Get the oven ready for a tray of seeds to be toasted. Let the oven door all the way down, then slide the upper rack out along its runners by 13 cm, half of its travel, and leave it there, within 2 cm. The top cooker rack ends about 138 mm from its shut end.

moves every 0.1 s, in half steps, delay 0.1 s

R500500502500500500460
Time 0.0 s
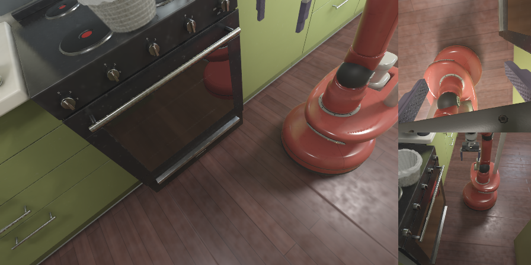C555 R539581385500600500434500575110e613566402

R497502504502500502460
R491504511505500505460
R482510518511502509466
R471518530518502514500
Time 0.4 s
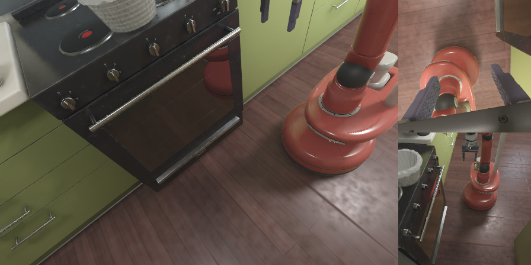C555 R538582386497600503434496575066e613566403

R460526537522502517500
R453528544525502521500
R449528548527502525500
R449528548529502525500
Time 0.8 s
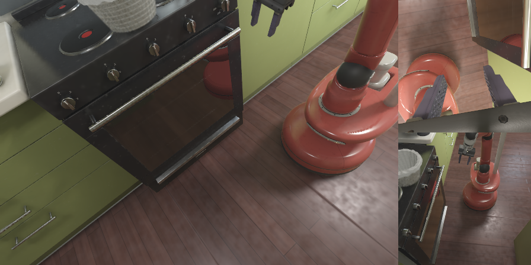C555 R529588395484597520438474574054e615565404

R449528548529504525500
R449528546529504525500
R451528546529502525500
R449528548529502525500
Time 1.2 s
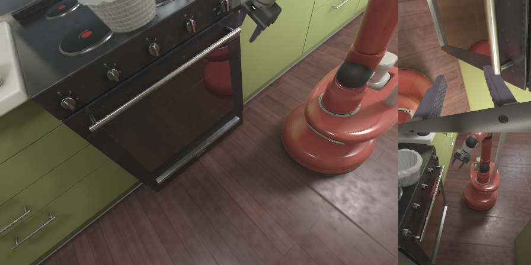C555 R518594405468585541446448567054e617565405

R448528551527502525500
R446534553527502525500
R448542557522502519500
R451550558513502510500
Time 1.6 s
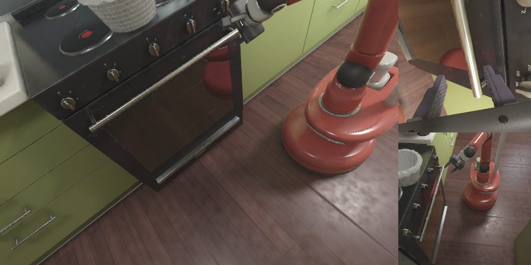C555 R506602415456568558458427554054e616565405

R458550555505502505500
R466546548500502504486
R474536537500500502500
R483526526
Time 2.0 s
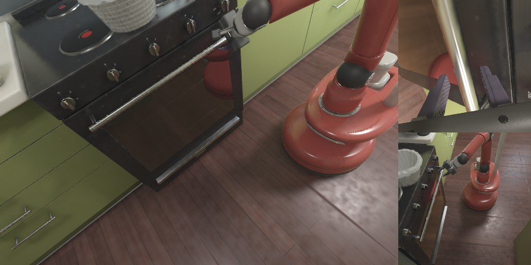C555 R497612427454564561462423552040e611566402

R491514513
R497504506
hold
R502498502500500500461
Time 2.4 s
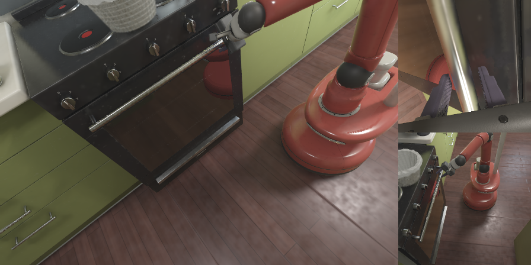C555 R495615429454564561461423551040e609566401

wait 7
R502498500
hold
hold
R511498491
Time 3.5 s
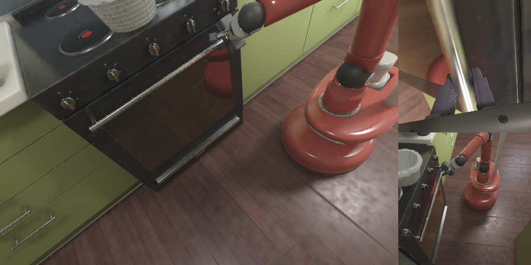C555 R495615429454564561461423551023e609566401

R521500477502500502500
R539504453504500503500
R556510433504500503500
R568516415502500504500
